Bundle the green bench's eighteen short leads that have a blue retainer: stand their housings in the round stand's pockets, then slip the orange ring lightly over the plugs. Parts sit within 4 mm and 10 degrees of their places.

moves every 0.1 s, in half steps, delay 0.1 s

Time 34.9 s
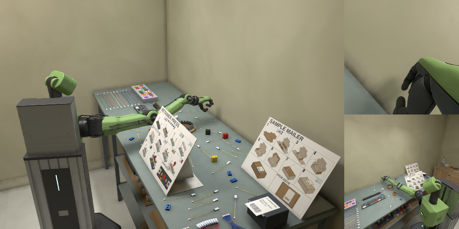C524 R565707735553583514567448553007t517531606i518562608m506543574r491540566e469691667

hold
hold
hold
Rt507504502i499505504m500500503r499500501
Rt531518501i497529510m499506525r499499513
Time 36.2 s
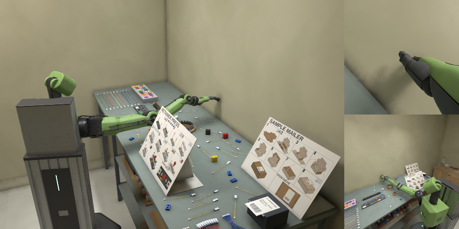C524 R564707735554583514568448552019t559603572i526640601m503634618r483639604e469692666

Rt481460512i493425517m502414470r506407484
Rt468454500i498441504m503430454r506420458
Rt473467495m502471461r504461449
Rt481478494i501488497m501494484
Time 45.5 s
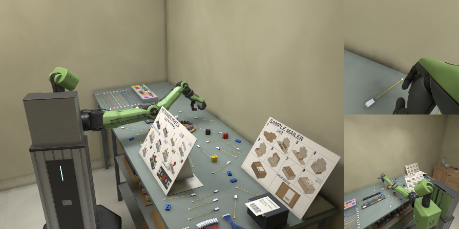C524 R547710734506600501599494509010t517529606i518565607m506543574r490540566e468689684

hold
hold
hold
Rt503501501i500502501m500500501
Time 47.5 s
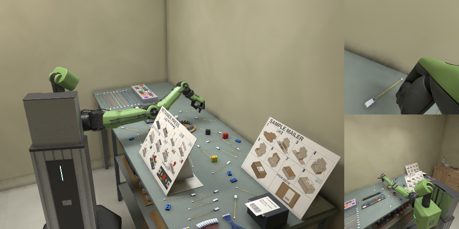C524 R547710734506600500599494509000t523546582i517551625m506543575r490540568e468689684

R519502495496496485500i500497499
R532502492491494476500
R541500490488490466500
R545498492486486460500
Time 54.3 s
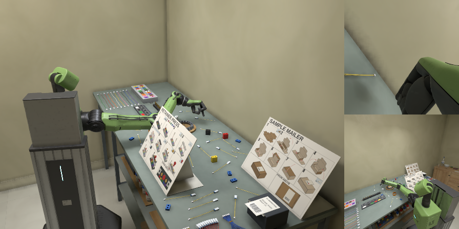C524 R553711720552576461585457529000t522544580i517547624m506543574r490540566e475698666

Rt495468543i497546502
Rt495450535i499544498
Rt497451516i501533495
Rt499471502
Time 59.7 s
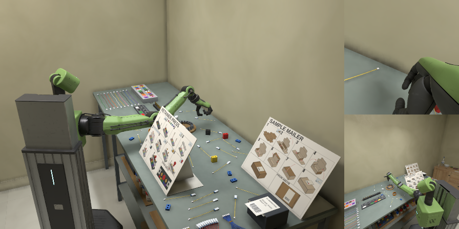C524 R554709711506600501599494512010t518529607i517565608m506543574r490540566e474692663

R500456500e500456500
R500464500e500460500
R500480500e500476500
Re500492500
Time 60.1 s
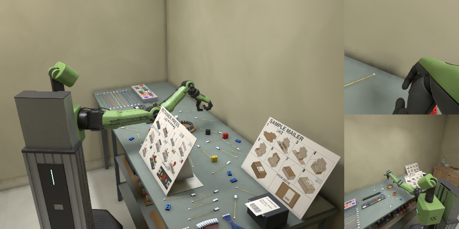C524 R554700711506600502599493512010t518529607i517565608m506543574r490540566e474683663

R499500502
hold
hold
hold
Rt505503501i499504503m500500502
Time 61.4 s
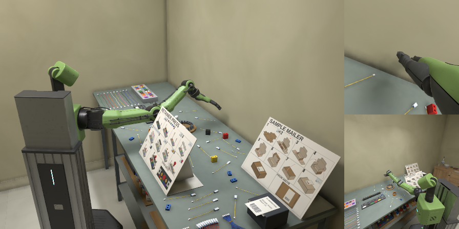C524 R554700711506600502599493512026t561602574i526639602m504648608r483638604e474682663

Rt492477513i490443527m499428512r502453516
Rt481464513i493419521m501402479r505413494
Rt469456502i497435507m503423458r507415458
Rt472463495m502465457r506449448
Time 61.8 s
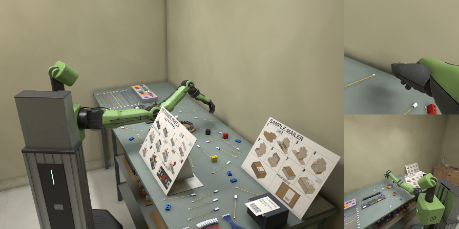C524 R554700711506600502599493512000t552583587i516589628m504579621r484591620e474682663

Rt480476495i500489498
Rt489488497i500496499m500498493
Rt495498497m500499495r500500496
R505502509499496494500t498499498
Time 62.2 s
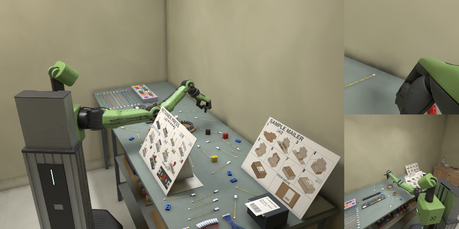C524 R554700711506600502599493512000t523545583i517551625m506544577r490540568e474682663

R514504524500488487500t499500498
R521506541499478479500t499499498
R525506555499472473500t499499498
R525506560498470467500i500499500
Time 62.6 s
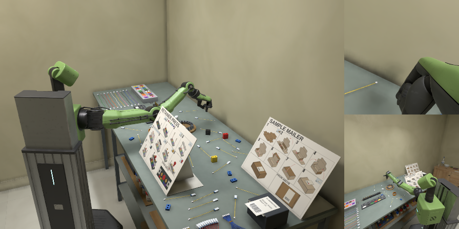C524 R558701717517598503596483524000t522544581i517549625m506544574r490540566e474683664

R523504560500470466500
R518502557500472469500
R511500546500478474500
R507498529501486483500
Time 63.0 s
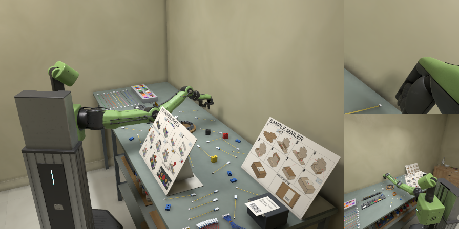C524 R563702729538592508582462543000t521544580i517548624m506544574r490540566e472686667

R503500513
hold
R499498502501500498500
hold
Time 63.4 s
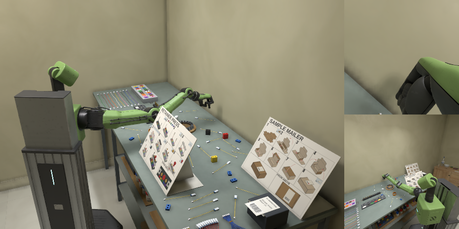C524 R564702732542590510578458546000t521544580i517548625m506544574r490540566e471687668

hold
R500502500
R501512506509504502500
R501524511520510504500
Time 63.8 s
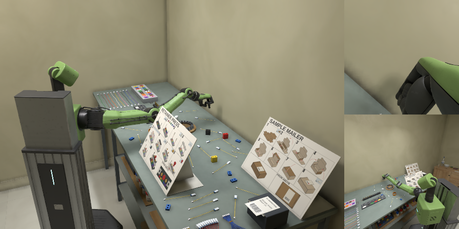C524 R564702732543590511578457545000t521544580i517548625m506544574r490540566e471687667

R500538518532514506500
R501546521540514508500
R501552521542514509500
R499554517539510509500
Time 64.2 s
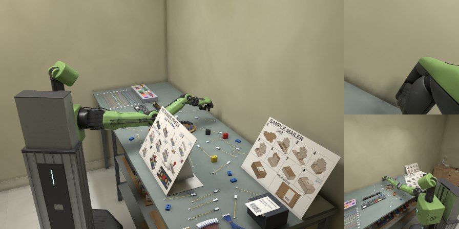C524 R564710737540587529584452526000t521544580i517548625m506544574r490540566e471692666

R497554510526506506500
R497548503512500502500
R500536500
R500526500
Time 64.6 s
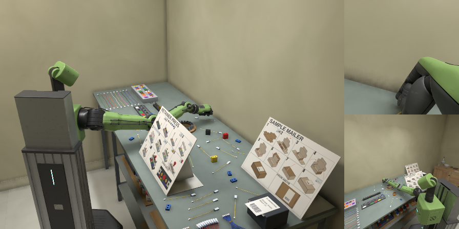C524 R563721739539583541586452516000t521544580i517548625m506544574r490540566e470698665

R499518502
R499514502500498500500
R500508500
hold
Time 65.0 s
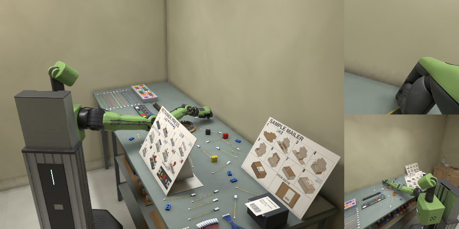C524 R563725739538582542586452517000t521544580i517548625m506544574r490540566e469699665

R498500499
hold
hold
R499498494496502502500
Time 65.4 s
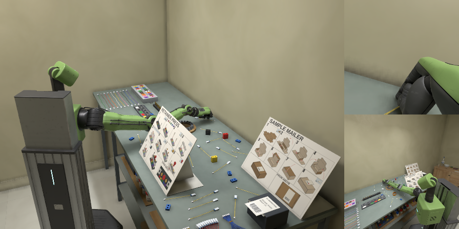C524 R563725739538582542586452517000t521544580i517548625m506544574r490540566e469699665

R496498489492504504500
R496498486491506505500
R494498485489506507500
R491496482485506506500
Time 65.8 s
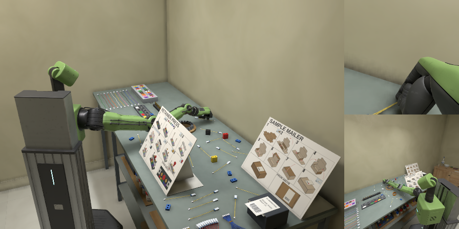C524 R563725737537586536588455517000t521544580i517548625m506544574r490540566e470699664

R487496478482506506500
R485498477481504505500
R484498476479504506500
R482498477479504506500
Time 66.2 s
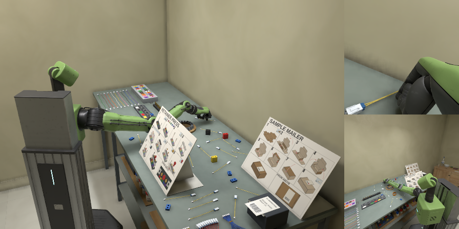C524 R560725732534591523590461519000t521544580i517548625m506544574r490540566e470700662

R478498479481502505500
R476498482481500505500
R474498484481500505500
R473498485481498505500
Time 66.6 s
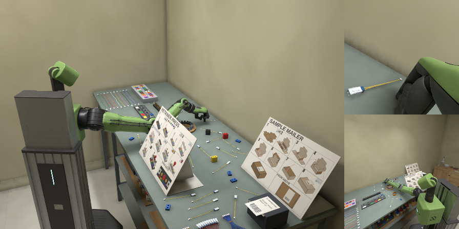C524 R555725727531595509592468523000t521544580i517548625m506544574r490540566e471702661

R473500488483498504500
R482500493490498502500
R494498498
R500488500
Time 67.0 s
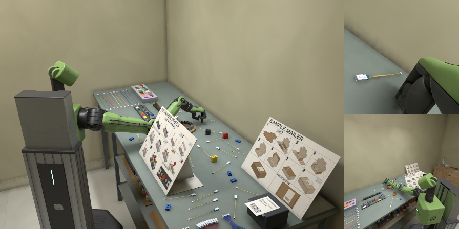C524 R551725724530596500592472527000t521544580i517548625m506544574r490540566e471703660

R500476500
R500460500503500500500
R499448502504500498500
R493448515503494500500
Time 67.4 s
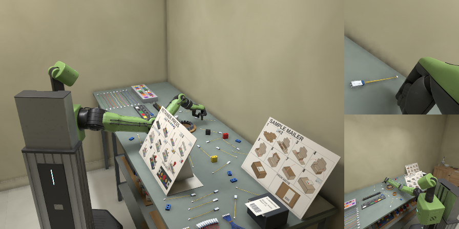C524 R551719725530595501592471526000t521544580i517548625m506544574r490540566e471701660

R488456527502490501500
R491476521500492500500
R495492509
hold
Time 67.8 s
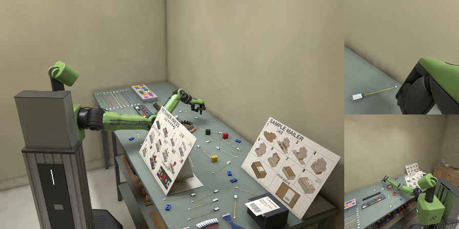C524 R549711728530595503591471531000t521544580i517548625m506544574r490540566e471698664

hold
Rt500501502i500503501
Rt499498518i498517504
Rt496481538i497538503
Rt495458541i498548499
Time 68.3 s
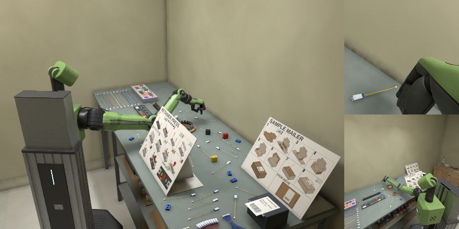C524 R549711729530595503590471531000t521544590i516557627m506544574r490540566e471698664

R500498500t495448526i500540496
Rt498462508i501527495
Rt499480498
Rt500492498
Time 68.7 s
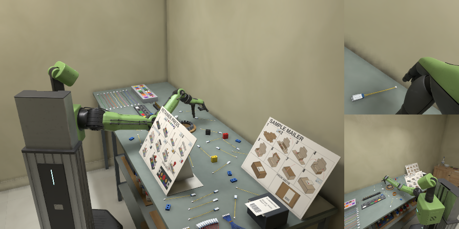C524 R549711729530595503590471531063t516493624i515600626m506544574r490540566e471698664

hold
hold
hold
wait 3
R507496482502510510500t499511502i499493501
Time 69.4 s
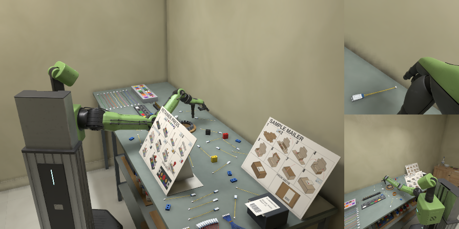C524 R549711729530595503591471531071t515488623i516603625m506544574r490540566e471698664

R516494462504522517500t500516501i500488501
R519490443505530525500t500515499i500489500
R515492435507534529500t500510495i500494499
R509492440505532528500t500510489i500493490
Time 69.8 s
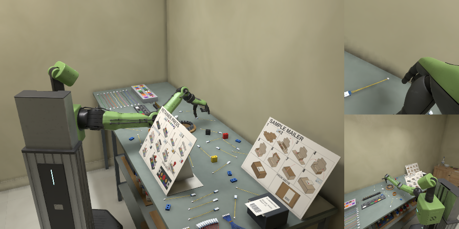C524 R552710722519598502597481518051t515502624i515591626m506544574r490540566e472693664

R503496453505526522500t500511484i500489483
R500498472503514513500t501510486i501489483
Rt501511492i501491490
Rt501510497i501490497
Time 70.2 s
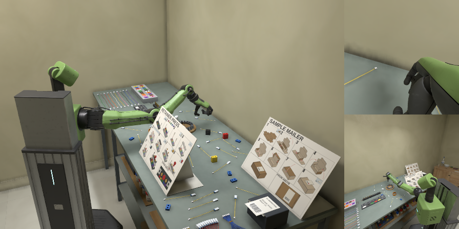C524 R552709711503600504600497499030t516516608i516578609m506544574r490540566e474687663

R499500502500500500500t501511499i501489499
Rt500500499i500498499
Rt500497500i501498500
Rt500503500i500496500
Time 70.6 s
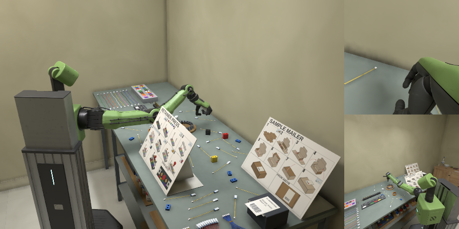C524 R552709712503600504600497499017t517525606i517569607m506543574r490540566e474687663

Rt500502499i501492498m500500499r500500499
Rt500501500i500498500m501500500r500501500
Rt501502500i500499500
Rt501507498i501494498m500500499r500500499
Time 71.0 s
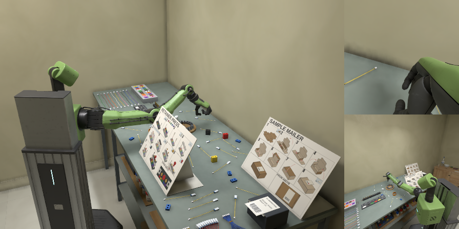C524 R552709712503600504600497499014t517525606i518565607m506543574r490540566e474687663

Rt500502500i500500501m500500501r500500501
R502498501498498499500t500502499i500497499m499500500r500499500
R510498513501490493500t500501502i500501502m500500501r500500501
R521496531502478486500t500503500i500496499r500500499
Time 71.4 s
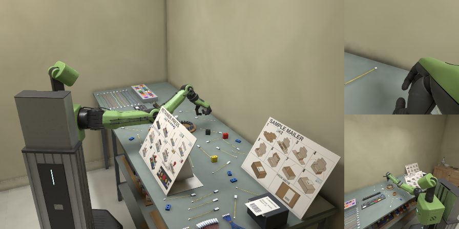C524 R553709712504600504600496500009t517529605i518563607m506543574r490540566e474687663

R528494547501466477500t501509497i502491497m500500497r500500497
R534490557499460470500t500502499i500498499m500501500r499500500
R534486562498458465500t500499501i499503501m500500501r500500501
R532482565499458460500m500500502
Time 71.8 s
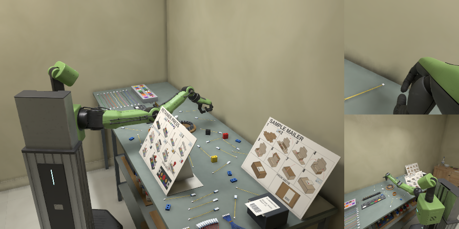C524 R560708722520598507594479525001t518535604i519558606m506544573r490540565e473686666

R528478563499462457500
R524474559498466459500i500501501
R516476550498472465500e493486515
R509480536500480472500
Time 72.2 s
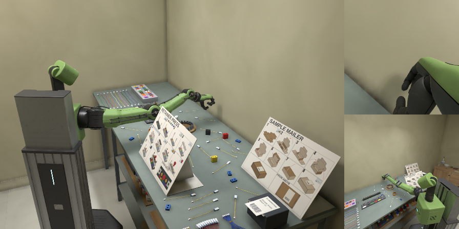C524 R566702735545588514574454549006t518532606i518562608m506543574r490540566e471683669

R505490519500490482500
R504492508501496493500
hold
hold
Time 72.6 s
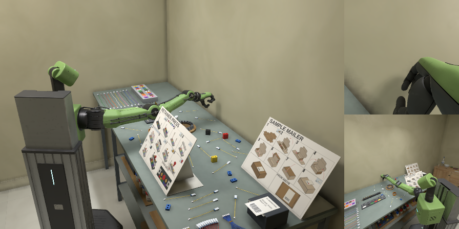C524 R567700739553583517565447554006t518532606i518562608m506543574r490540566e470683670

hold
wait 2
R500500500
hold
hold
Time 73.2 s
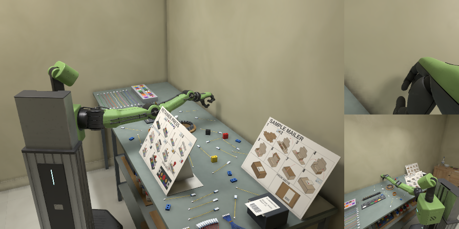C524 R567700739553583517565447554006t518532606i518562608m506543574r490540566e470682671

hold
R500506500
R500518500e500516500
R499534502e500532500
R499544502e500540500
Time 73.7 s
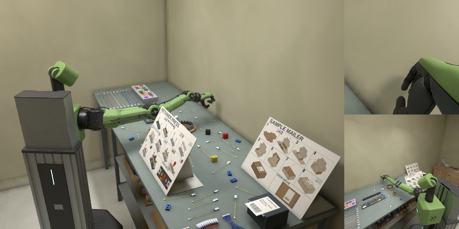C524 R567701739553583518565447554006t518532606i518562608m506543574r490540566e470683671

R500538500e500536500
R500524500e500530500
Re500518500
R500500500
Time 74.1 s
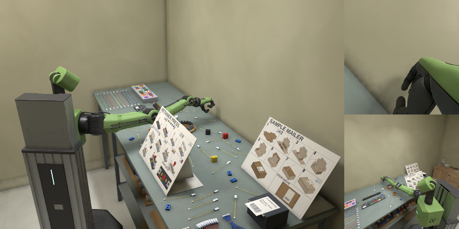C524 R567710739553583517565447554006t518532606i518562608m506543574r490540566e470691671

hold
hold
hold
Rt502501501i499502501
Rt520510503i499511507m499501512r500499504
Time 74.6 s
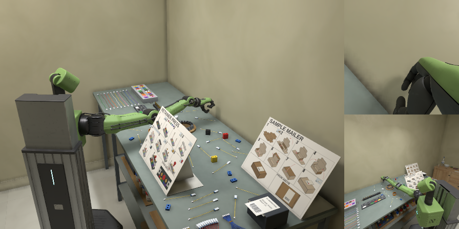C524 R567710739553583518565447554006t518532606i518562608m506543574r490540566e470691671

Rt539527497i499542510m498521541r499504526
Rt545544485i505565498m496571549r495539552
Rt529554471i506565483m498603519r492592537
Rt504550467i508537483m500586492r492599506
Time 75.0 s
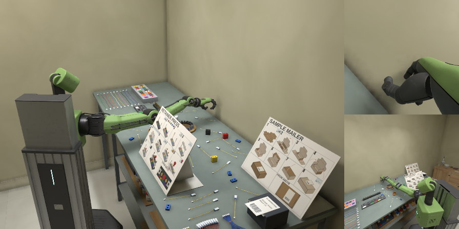C524 R567710739553583518565447554021t562562602i519614616m503582625r487555607e470691671

Rt491532477i505520487r497570479
Rt488515491i502508495
Rt497497504i496486511m501512495r499521486
Rt495482511i493458522m500469499r501486504
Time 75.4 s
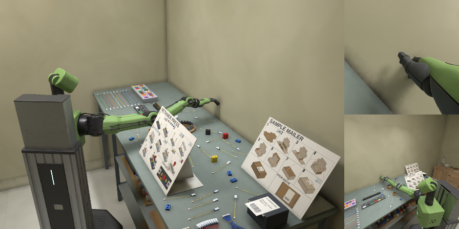C524 R566711738553583517566447553008t559602575i524633606m504616626r484619616e470694670

Rt486467513i493430520m501433472r504439492
Rt473457506i497431509m501431453r505425462
Rt469458495i499457500m502458454r505440448
Rt479474493i502477496m501490475r503478457
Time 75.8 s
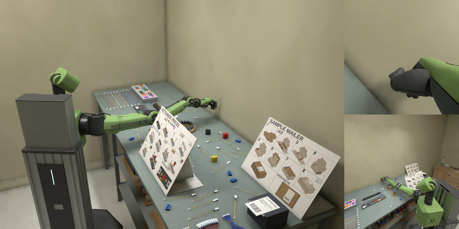C524 R568711739553583518565446554000t539567587i516562628m505548592r488550597e470692670

Rt488485495i501491498
Rt496496499m501499498r500499494
Rt498498499m501500496
Rt498498499r500500499
